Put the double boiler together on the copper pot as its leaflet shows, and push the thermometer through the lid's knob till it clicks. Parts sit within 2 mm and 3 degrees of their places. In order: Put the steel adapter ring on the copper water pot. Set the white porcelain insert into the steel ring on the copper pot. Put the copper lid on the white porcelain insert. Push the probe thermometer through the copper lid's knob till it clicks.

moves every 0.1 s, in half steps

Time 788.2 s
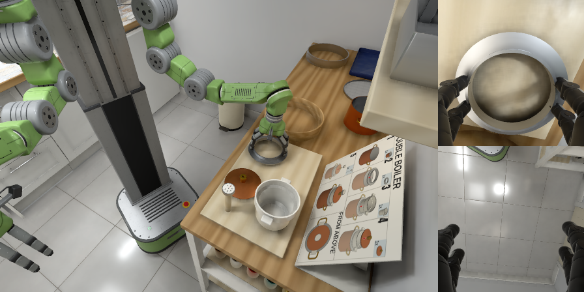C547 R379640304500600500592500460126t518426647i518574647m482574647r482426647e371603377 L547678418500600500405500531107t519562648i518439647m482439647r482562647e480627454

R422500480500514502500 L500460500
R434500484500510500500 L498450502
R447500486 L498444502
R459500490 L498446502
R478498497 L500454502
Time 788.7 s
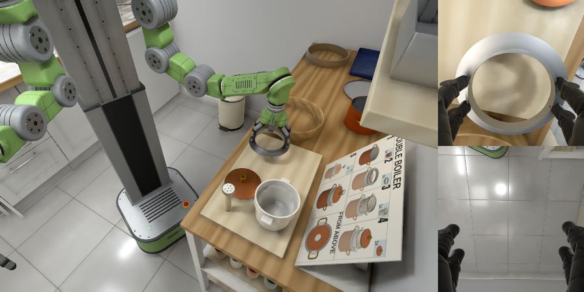C547 R363640300501600501588500453126t518426647i518574647m482574647r482426647e366602372 L547666418500600500405500531107t519562648i518439647m482439647r482562647e481622453

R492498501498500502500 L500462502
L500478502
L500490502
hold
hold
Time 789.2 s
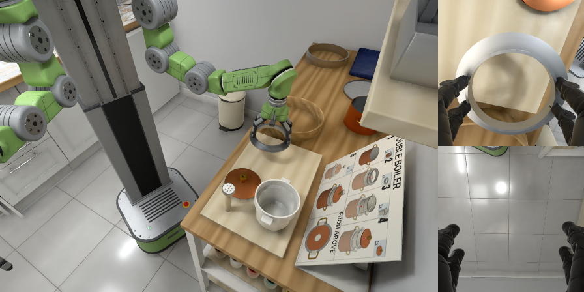C547 R362640299500600500588500453126t518426647i518574647m482574647r482426647e365603372 L547661418500600500405500531107t519562648i518439647m482439647r482562647e481619453

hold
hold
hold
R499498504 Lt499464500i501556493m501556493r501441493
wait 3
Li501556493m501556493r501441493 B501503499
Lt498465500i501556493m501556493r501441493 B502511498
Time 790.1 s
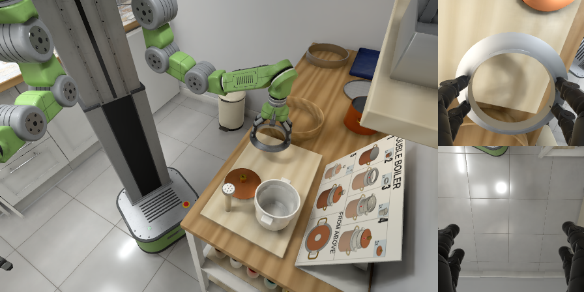C547 R362640300500600500588500453126t518426647i518574647m482574647r482426647e366603373 L547661418500600500405500531107t519562648i518439647m482439647r482562647e482619453

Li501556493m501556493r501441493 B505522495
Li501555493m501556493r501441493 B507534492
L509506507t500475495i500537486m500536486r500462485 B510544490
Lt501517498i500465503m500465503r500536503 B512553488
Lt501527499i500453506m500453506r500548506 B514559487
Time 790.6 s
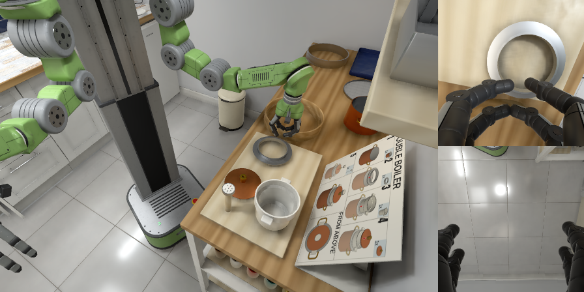C547 R374640309500600500587500450126t518426647i518574647m482574647r482426647e381603381 L563661421500600500406500534019t518527647i518492640m482490641r482509641e499619458

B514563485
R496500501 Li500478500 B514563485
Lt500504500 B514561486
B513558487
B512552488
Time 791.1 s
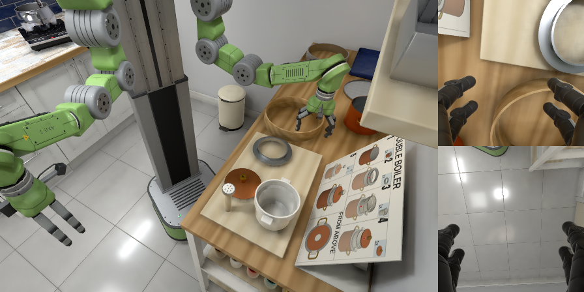C547 R397640323500600500584500446126t518426647i518574647m482574647r482426647e407603395 L591661426500600500408500538092t519554647i518447647m482446647r482553647e529619466

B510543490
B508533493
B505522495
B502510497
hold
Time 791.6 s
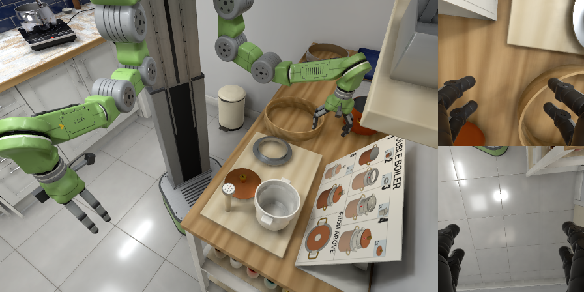C547 R409640330499600500583500444126t518426647i518574647m482574647r482426647e419603401 L606662427499600500409499541092t519554647i518446647m482446646r482553646e543619469

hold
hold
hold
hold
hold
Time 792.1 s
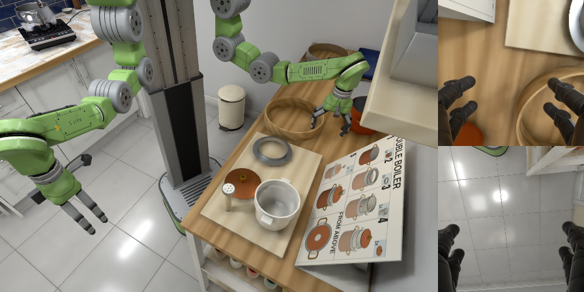C547 R407640329500600500583500444126t518426647i518574647m482574647r482426647e419603401 L604661427500600500409500541092t519554647i518446647m482446646r482553646e543619469

hold
hold
hold
L472502496500504500500t500504500i500496500m500496500r500504500
L447506492500508500500t500509500i500490500m500490500r500510500
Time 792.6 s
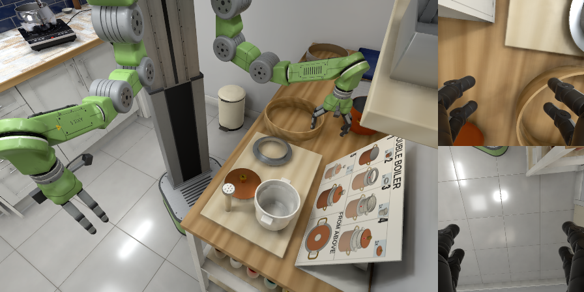C547 R408640329500600500583500444126t518426647i518574647m482574647r482426647e419603401 L603661426500600500409500542093t519555647i518446647m482446647r482554647e542620469

L423510489500512500500t500514500i500485500m500485500r500515500
L407510484500514500500t500515500i500483500m500483500r500517500
L399512483500516500500
L397512483500518502500t500506500m500495500
L397516483500520502500
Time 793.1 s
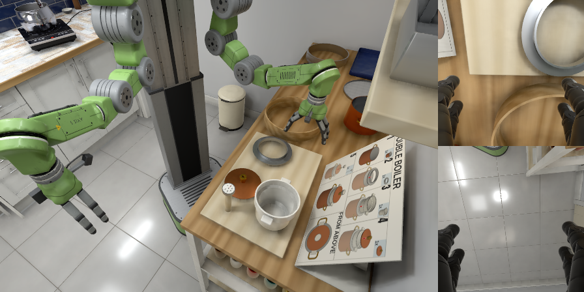C547 R407640329500600500583500444126t518426647i518574647m482574647r482426647e419603401 L579664422501600500415501553126t519573647i518426647m482426646r482574646e527625474

L402516482500518502500
L411516485500516502500
L421516486500512502500
L435514490500510502500e478506513
L447512492e484504510
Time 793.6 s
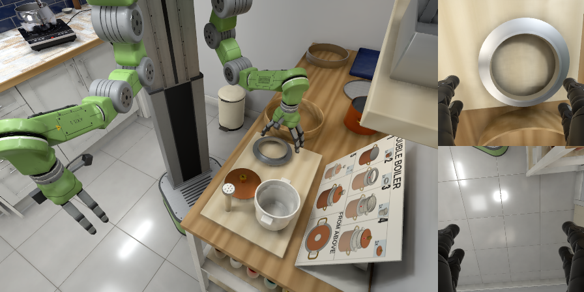C547 R408640329500600500583500444126t518426647i518574647m482574647r482426647e419603401 L557668418501600500423500564126t519574647i518426647m482426647r482574647e517629480

L458510494500504502500e489504508
L468510495e493504505
L482504499
hold
hold
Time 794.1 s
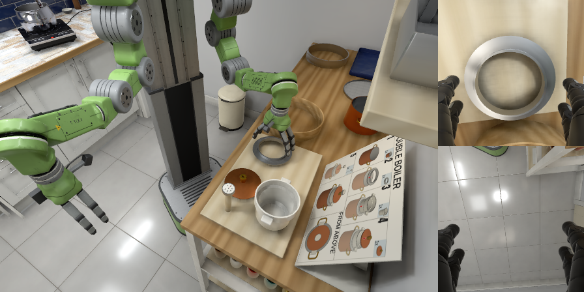C547 R408640329500600500583500444126t518426647i518574647m482574647r482426647e419603401 L550670417500600500424500565126t519574647i518426647m482426647r482574647e515629482

hold
hold
hold
L504500503
hold
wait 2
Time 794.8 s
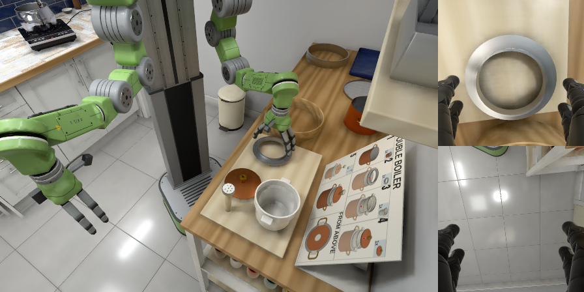C547 R408640329500600500583500444126t518426647i518574647m482574647r482426647e419603401 L551670417500600500424500565126t519574647i518426647m482426647r482574647e515629482

L500518502
L501536504
L501540504
L502530502
L500516502
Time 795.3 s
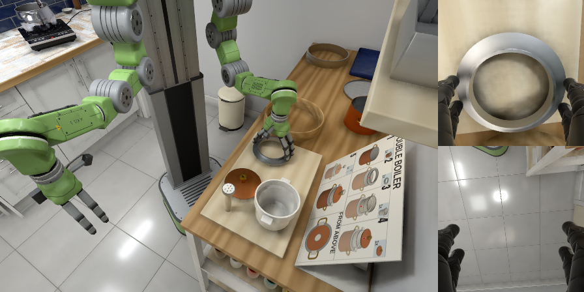C547 R408640329500600500583500444126t518426647i518574647m482574647r482426647e419603401 L551678417500600500424500565126t519574647i518426647m482426647r482574647e515633483

hold
hold
L499502504t500497500i500503500m500503500r500497500
Lt500491500i500509500m500508500r500491500
L502502502t500488500i500512500m500512500r500488500
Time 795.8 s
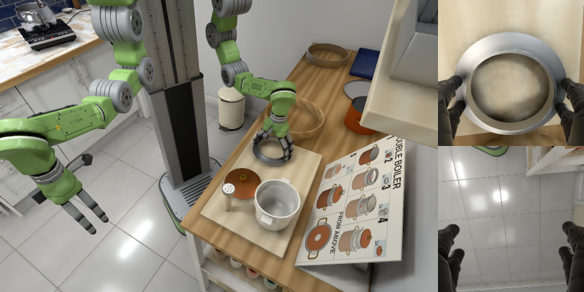C547 R408640329500600500583500444126t518426647i518574647m482574647r482426647e419603401 L551678417500600500424500565121t519568647i518432647m482432647r482568647e515634483

Lt500490500i500511500m500511500r500489500
Lt500492499i500511499m500511499r500489499
Lt500497500i500501500m500501500r500499500
Lt500491503i500521503m500521503r500479503
Lt500476503i500543500m500543500r500457500
Lt500464501i500559493m500559493r500441493
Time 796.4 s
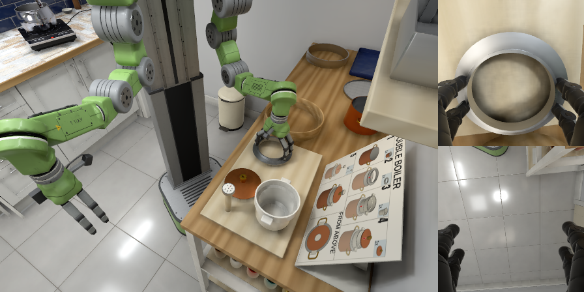C547 R408640329500600500583500444126t518426647i518574647m482574647r482426647e419603401 L551678417500600500424500565108t519563648i518438647m482439647r482563647e515634483

Li500557493m500557493
L499490504
L500478502
L500462502i500556493r500441493
L500456502
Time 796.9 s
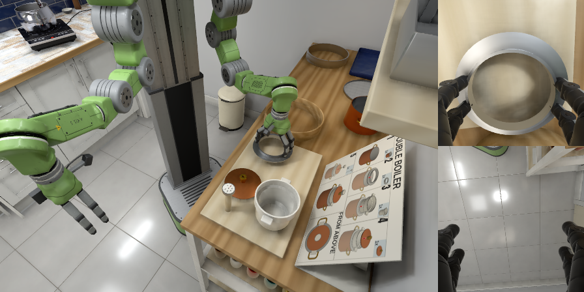C547 R408640329500600500583500444126t518426647i518574647m482574647r482426647e419603401 L551673417500600500424500565107t519562648i518439647m482439647r482562647e515632482

L500456502
L500464502
L500478502
hold
hold
hold
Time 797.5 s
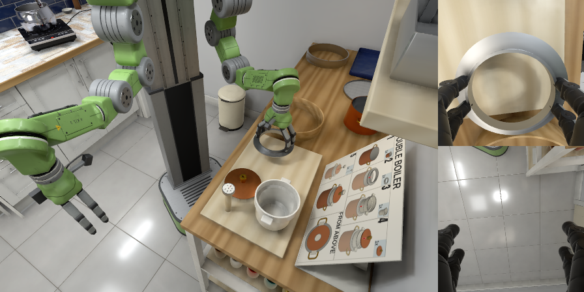C547 R408640329500600500583500444126t518426647i518574647m482574647r482426647e419603401 L551667417500600500424500565107t519562648i518439647m482439647r482562647e516628481

L525492510500498500500
L552482518
L575476523500498500500
L589472527500496500500
L597472530500494500500
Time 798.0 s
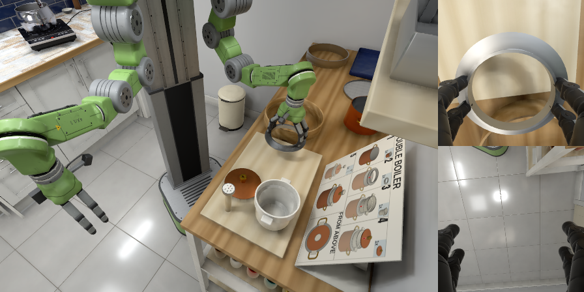C547 R408640329500600500583500444126t518426647i518574647m482574647r482426647e419603401 L565663421499600500423499564107t519562648i518439647m482439647r482562647e520625479

L601470531500494498500
L602470533500494498500
L600470535500494498500
L600470535500494498500
L600470535500494498500
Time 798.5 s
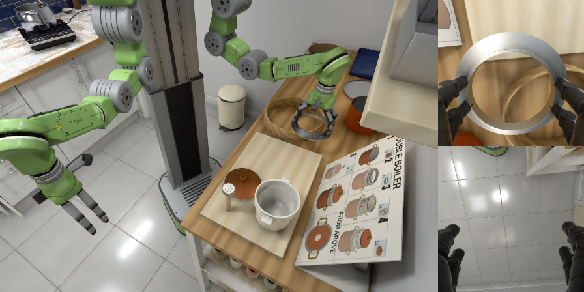C547 R408640329500600500583500444126t518426647i518574647m482574647r482426647e419603401 L591656429499600500420499559107t519562648i518439647m482439647r482562647e534618473

L600470537500494498500
L600470537500494498500
L600470537500494498500
L598470537498494498500
L598470537498494498500
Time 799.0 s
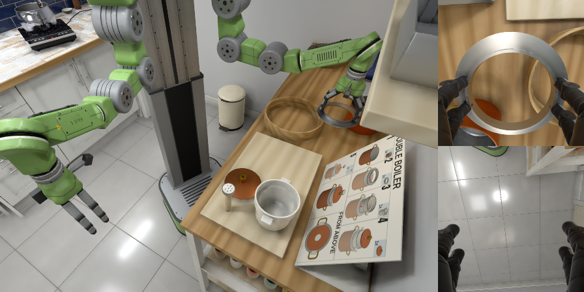C547 R408640329500600500583500444126t518426647i518574647m482574647r482426647e419603401 L617649438499600500416499555107t519562648i518439647m482440647r482562647e552610471

L597470539
L594470536501496496500
L588472535501494496500
L579474530
L569476526t498465500i501556493m501556493r501440492
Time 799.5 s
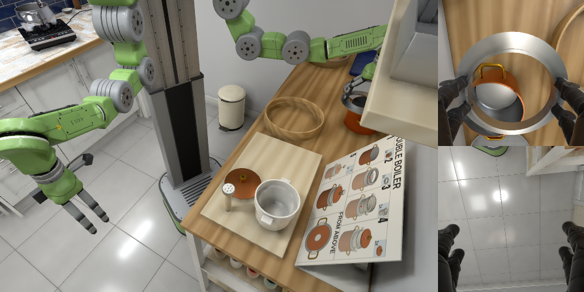C547 R408640329500600500583500444126t518426647i518574647m482574647r482426647e419603401 L641642447499600501414499551107t519562648i518439647m482440647r482562647e571600471

L555480522
L544484519498498498500i501556493m501556493r501440492
L530488513i501556493m501556493r501441492
L521490507i501556493m501556493r501440492
L510494503i501556493m501556493r501440492
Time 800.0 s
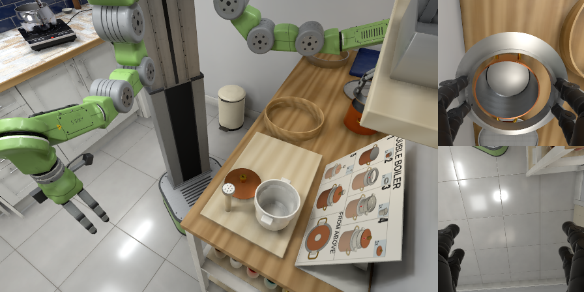C547 R408640330500600500583500444126t518426647i518574647m482574647r482426647e419603401 L653639451499600500414499551107t519562648i518439647m482439647r482562647e580593472

Li501556493m501556493r501440492
Li501556493m501556493r501440492
Li501556493m501556493r501440492
Li501556493m501556493r501440492
Li501556493m501556493r501440492
L496496501i501556493m501556493r501440492
L494496501i501556493m501556493r501440492
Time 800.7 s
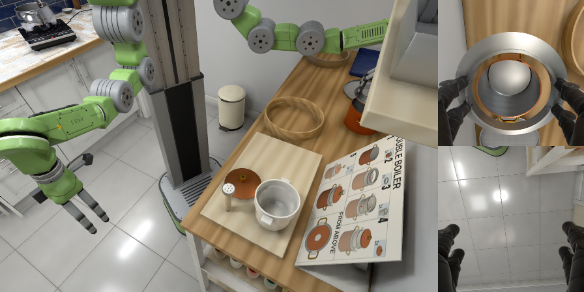C547 R408640329500600500583500444126t518426647i518574647m482574647r482426647e419603401 L653639451500600500414500551107t519562648i518439647m482439647r482562647e581593472

Li501556493m501556493r501440492
Li501556493m501556493r501440492
Li501556493m501556493r501440492
Li501556493m501556493r501440492
L501508506i501556493m501556493r501440492
L511524520i501556493m501556493r501440492
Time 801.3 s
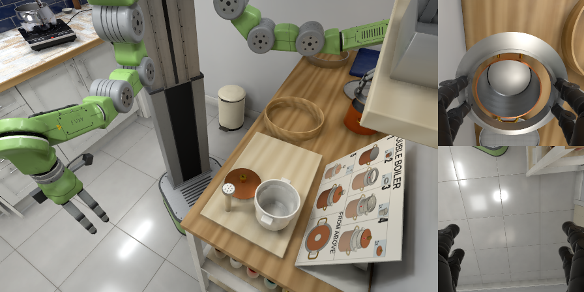C547 R408640329500600500583500444126t518426647i518574647m482574647r482426647e419603401 L653640452500600500414500551107t519562648i518439647m482439647r482562647e581593472

L518536529i501556493m501556493r501440492
L520538531i501556493m501556493r501440492
L518536527i501556493m501556493r501440492
L515532522i501556493m501556493r501440492
L508530517500500498500i501556493m501556493r501440492
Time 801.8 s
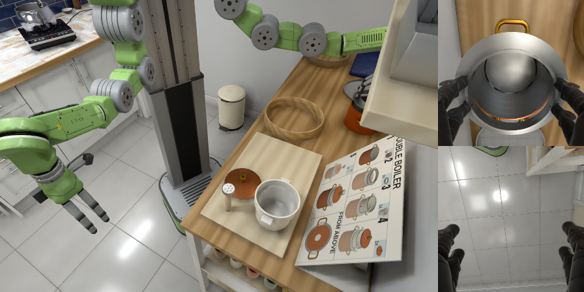C547 R408640330500600500583500444126t518426647i518574647m482574647r482426647e419603401 L659650459499600500414499551107t519562648i518439647m482439647r482562647e584595475

L503526510i501556493m501556493r501440492
L497522504i501556493m501556493r501440492
L498514502i501556493m501556493r501440492
L498512502i501556493m501556493r501440492
L498508502i501556493m501556493r501440492
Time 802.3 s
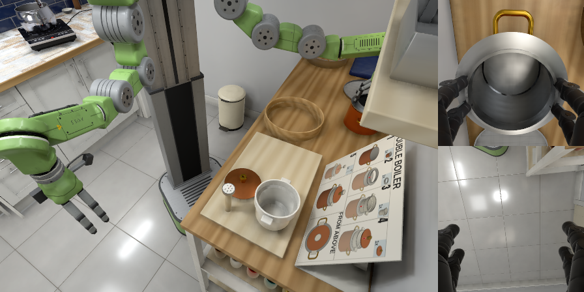C547 R408640329500600500583500444126t518426647i518574647m482574647r482426647e419603401 L659656459500600500414500551107t519562648i518439647m482439647r482562647e584598476

L496508501i501556493m501556493r501440492
L496508501i501556493m501556493r501440492
L496506499i501556493m501556493r501440492
Li501556493m501556493r501440492
Li501556493m501556493r501440492
Li501556493m501556493r501440492
L498500502i501556493m501556493r501440492
Lt499476501i501546499m501546499r501449498
Lt499487501i501524502m501524502r501472502
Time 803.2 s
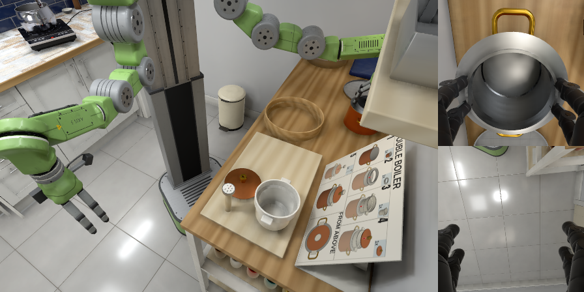C547 R408640329500600500583500444126t518426647i518574647m482574647r482426647e419603401 L659658459500600500414500551108t519562648i518439647m482439647r482562647e584599476

Lt499513495i501491499m501491499r501506500
Lt500532485i500468488m500467488r500529490
Lt500533484i500460482m500460482r500534486
Lt500524485r500530484
Lt500509493i500484489m500484489r500518488
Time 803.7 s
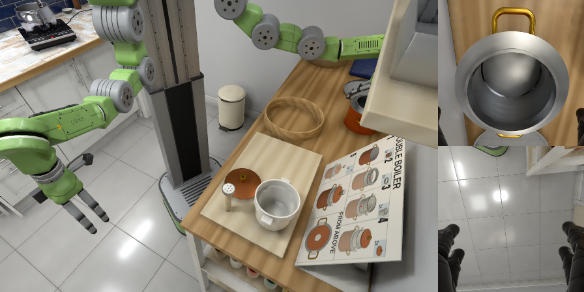C547 R408640329500600500583500444126t518426647i518574647m482574647r482426647e419603401 L659658459500600500414500551126t518597630i518401632m482401632r482596634e584599476

Lt500506495r500509493
hold
L492484497t500493506i500506503m500506503r500493503
L484462487500502500500t500488510i500512508m500512508r500487508
L464454470500504500500i500513508m500512507r500488508
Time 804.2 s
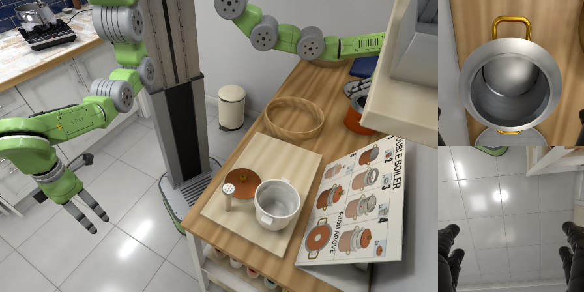C547 R408640330500600500583500444126t518426647i518574647m482574647r482426647e419603401 L657653458500600500414500552126t518592635i518406634m482406634r482593634e583599475

L439462447500504500500i500511507m500511507r500490507
L421474430500506500500t500495504i500504503r500497502
L415478421500508500500i500504503r500496503
L413482420502510502500t500497502i500505503m500505503r500494504
L413488420502510502500t500492503i500513506m500512505r500486506
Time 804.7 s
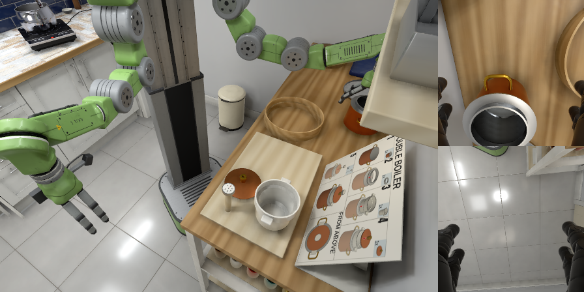C547 R408640329500600500583500444126t518426647i518574647m482574647r482426647e419603401 L637647439501600500418501557126t518585640i518415640m482416640r482584641e570606468

L415490421500510502500t500499500i500501500m500501500r500499500
L415492419500510502500m500497499
L413492418499510504500
L413492420500510502500i500497499m500497499
L415494421500510502500t500501500
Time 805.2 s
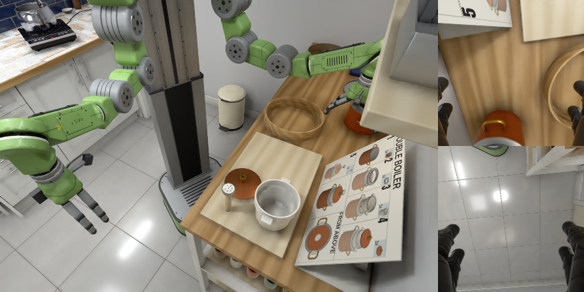C547 R408640329500600500583500444126t518426647i518574647m482574647r482426647e419603401 L615645418501600500423501564126t518584640i518415640m482415640r482584640e557609460

L415496421500510502500
L415498421500510502500
L414498423500510502500
L414498423500512502500
L416498423500512502500
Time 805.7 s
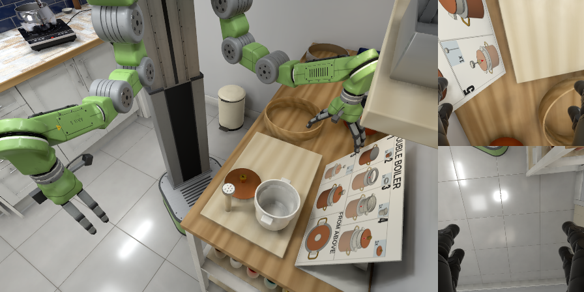C547 R408640329500600500583500444126t518426647i518574647m482574647r482426647e419603401 L593645397500600501430500571126t518585640i518415640m482415640r482585640e546610452

L417498421500510500500
L415500421498510500500
L415498421498510502500
L416498423498510502500
L416498423500510500500
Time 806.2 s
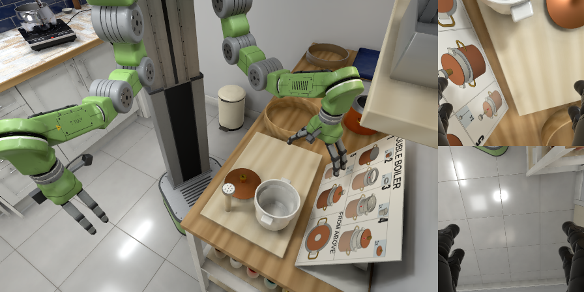C547 R408640329500600500583500444126t518426647i518574647m482574647r482426647e419603401 L571645375500600501437500577126t518585640i518415640m482415640r482585640e538610440

L416498425498510500500
L416496425498508502500
L418496425498508502500
L424498428498508500500
L429498435498506500500
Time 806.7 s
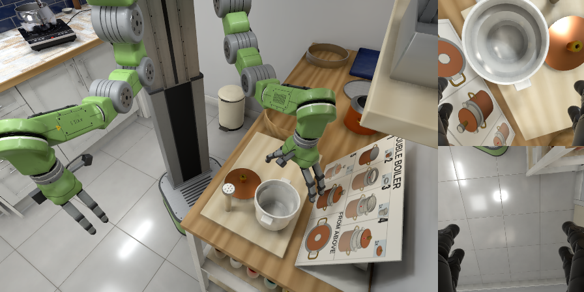C547 R407640329500600500583500444126t518426647i518574647m482574647r482426647e419603402 L550645355500600501443499582126t518585640i518415640m482415640r482585640e530607426

L439496445
L450496454
L461498466
L469498475
L482498485
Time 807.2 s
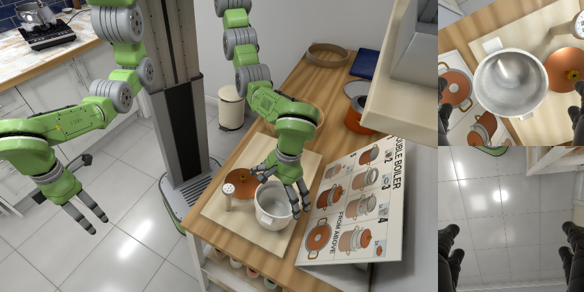C547 R407640329500600500583500444126t518426647i518574647m482574647r482426647e419603402 L538645344500600501443499582126t518585640i518415640m482415640r482585640e524602418

L495498495
hold
hold
hold
hold
Le501470508
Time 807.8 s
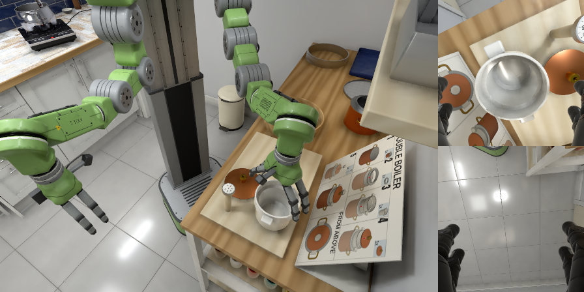C547 R408640329500600500583500444126t518426647i518574647m482574647r482426647e419603402 L538645344500600500443500582126t518585640i518415640m482415640r482585640e524601417

L503496507
hold
L503498507
hold
hold
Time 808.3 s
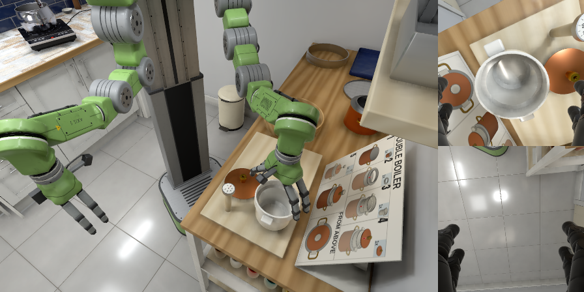C547 R408640329500600500583500444126t518426647i518574647m482574647r482426647e419603402 L538645344500600500443500582126t518585640i518415640m482415640r482585640e524602418

L507516509500502500500
L510534514
L512546516
L508544513
L504544511
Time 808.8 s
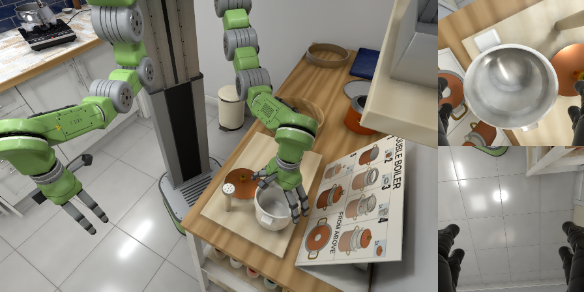C547 R408640329500600500583500444126t518426647i518574647m482574647r482426647e419603402 L540655346500600501444499583126t518585640i518415640m482415640r482585640e525607420

L501538506
L499532504
L500524502
hold
L501502504
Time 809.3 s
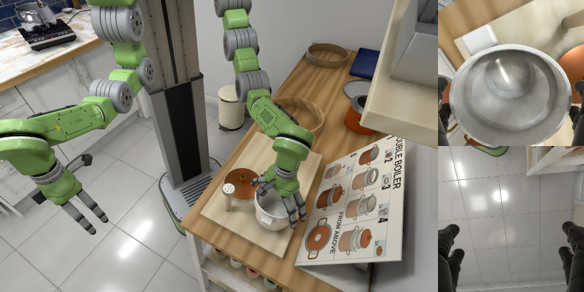C547 R407640329500600500583500444126t518426647i518574647m482574647r482426647e419603402 L540661346500600501444500583126t518585640i518415640m482415640r482585640e525609421

L501498504
hold
Lt500496502i500504502m500504502r500499501
L499500504t500490506i500509506m500509506r500493505
L500502502t500487506i500512506m500512506r500489506
Li500512505m500512505r500488506
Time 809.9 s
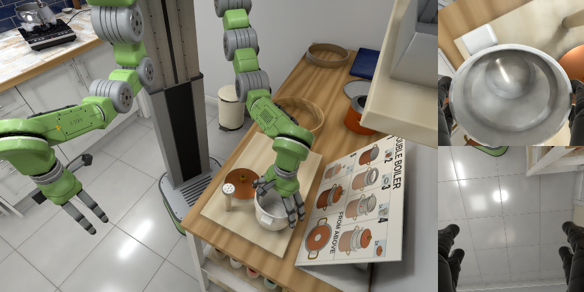C547 R407640329500600500583500444126t518426647i518574647m482574647r482426647e419603402 L540662346500600501444500583126t518577645i518421644m482422644r482580643e525609421

Li500513502m500510502r500488503
Lt500501500i500507503m500507503r500494503
Lt500486504i500526507m500528507r500473507
Lt500470506i500547506m500549506r500452506
Lt500464505i500555503m500556503r500444504
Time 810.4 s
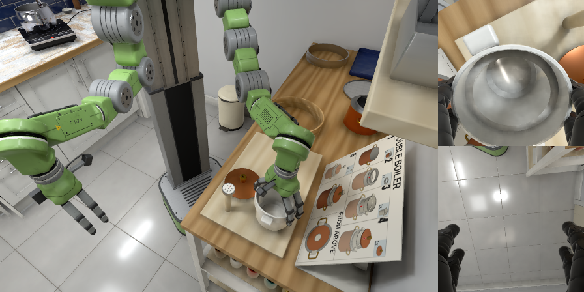C547 R407640329500600500583500444126t518426647i518574647m482574647r482426647e419603402 L540661346500600500444500583123t519570646i518432647m482432647r482570646e525609421

Lr500446503
L501500504m500553502
L499490506t499470504i500552502
L499476506
L499456504
L502444502
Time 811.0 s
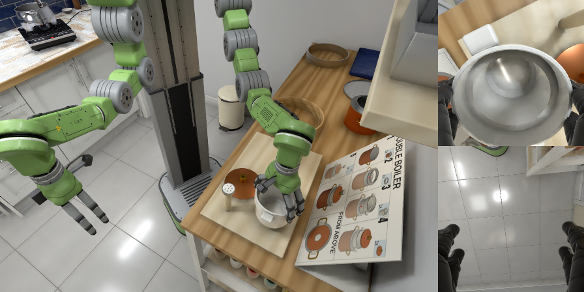C547 R408640329500600500583500444126t518426647i518574647m482574647r482426647e419603402 L540656346500600500444500583122t519570646i518432647m482432647r482569646e525609421

L501444504
L499452504
L499470504
hold
hold
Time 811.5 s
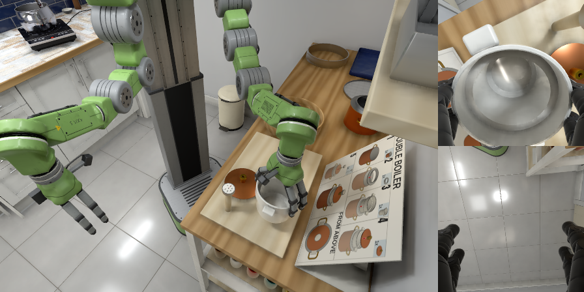C547 R407640329500600500583500444126t518426647i518574647m482574647r482426647e419603402 L540649346500600501444500583122t519570646i518432647m482432647r482569646e525605420

L515492520
L528488541
L540488556
L547486564
L552486570
